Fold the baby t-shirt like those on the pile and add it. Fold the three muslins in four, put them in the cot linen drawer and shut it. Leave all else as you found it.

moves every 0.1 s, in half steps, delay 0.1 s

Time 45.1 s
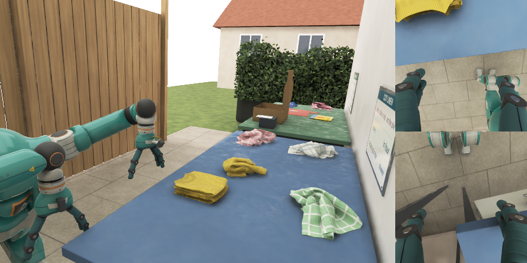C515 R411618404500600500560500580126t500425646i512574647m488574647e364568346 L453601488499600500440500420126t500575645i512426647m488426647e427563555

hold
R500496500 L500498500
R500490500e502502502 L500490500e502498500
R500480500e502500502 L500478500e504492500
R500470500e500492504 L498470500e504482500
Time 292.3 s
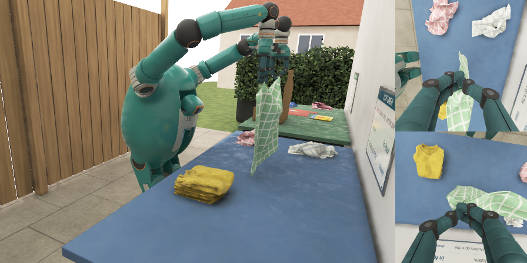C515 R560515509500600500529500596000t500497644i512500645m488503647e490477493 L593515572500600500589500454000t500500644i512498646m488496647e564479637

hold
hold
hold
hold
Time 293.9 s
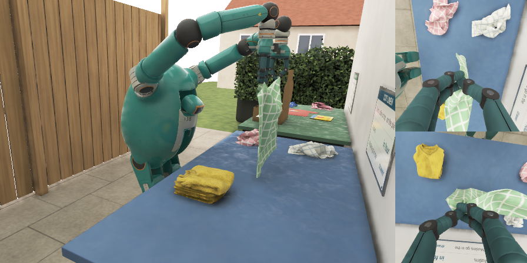C515 R560515509500600500529500596000t500497644i512500645m488503647e490477493 L593515572500600500589500455000t500500644i512498646m488496647e564479637

hold
hold
hold
hold
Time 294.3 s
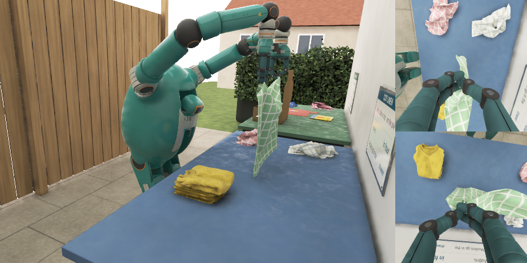C515 R560515509500600500529500596000t500497644i512500645m488503647e490477493 L593515572500600500589500455000t500500644i512498646m488496647e564479637

hold
hold
hold
hold
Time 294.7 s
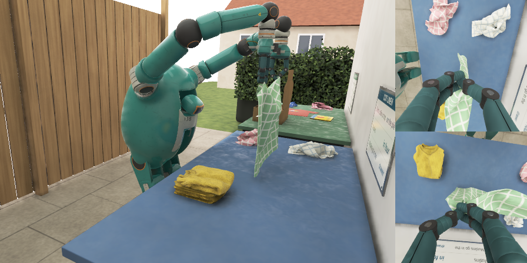C515 R560515509500600500529500596000t500497644i512500645m488503647e490477493 L593515572500600500589500455000t500500644i512498646m488496647e564479637

hold
hold
hold
hold
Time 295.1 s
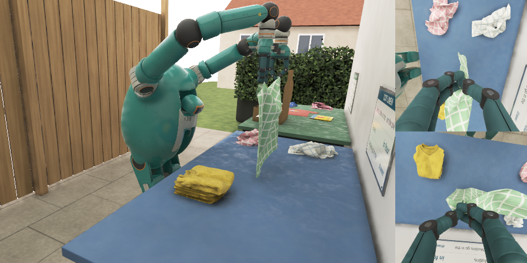C515 R560515509500600500529500596000t500497644i512500645m488503647e490477493 L593515572500600500589500455000t500500644i512498646m488496647e564479637

hold
hold
hold
hold
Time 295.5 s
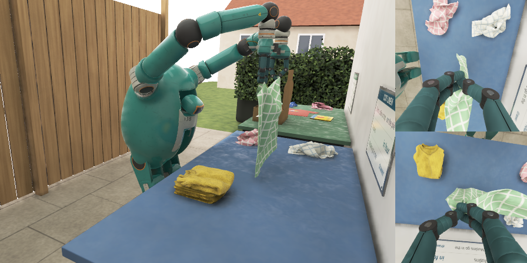C515 R560515509500600500529500596000t500497644i512500645m488503647e490477493 L593515572500600500589500455000t500500644i512498646m488496647e564479637

hold
hold
R516500492499502498500e508496512 L517506494498500496500
R534500483497502495500 L537514488497500495500
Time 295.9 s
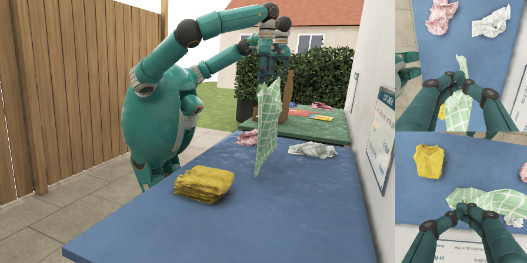C515 R561515509500600500529500596000t500497644i512500645m488503647e490477493 L593515572500600500589500455000t500500644i512498646m488496647e564479637

R550502474496500493500 L554524483496500493500
R558504468495500491500 L564528480495500491500
R556506469495500489500 L562528481495500489500
R550506474495500489500 L555526485496500488500
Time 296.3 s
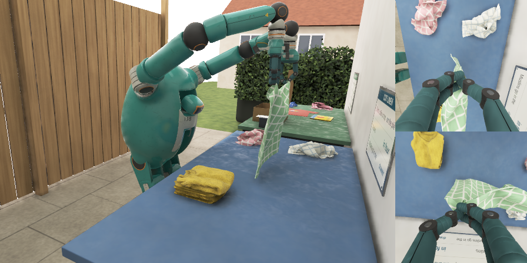C515 R572516503506600498530501595000t500497644i512500645m488503647e496479498 L606521568505600497589494455000t500500644i512498646m488496647e565483632

R541506479495500489500 L544526489496502488500
R534510483495500489500 L536526491495502489500
R525510487495500489500 L528526493495500489500
R518510491495500489500 L520526494495500489500
